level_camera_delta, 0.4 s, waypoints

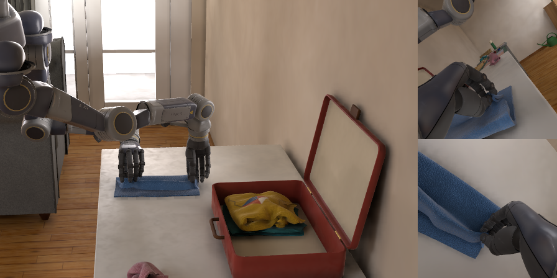R -32 826 1850, 4 89 -45, -8 45 89, 0, tips 17 46 122, 22 58 126, 4 53 124, -12 49 121, -27 51 110. L -236 824 1839, 8 77 -64, -10 64 76, 0, tips 13 -47 121, 27 -53 125, 3 -58 126, -13 -50 122, -27 -52 109. Base. Camera 858, 1 35 94, 100 -2 0

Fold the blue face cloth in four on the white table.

R500496501t503529483i498477489m501492496r500500500l500500500 L498484511509500502500t506473484i493517492m502513494r500501500l500500500 B500500500
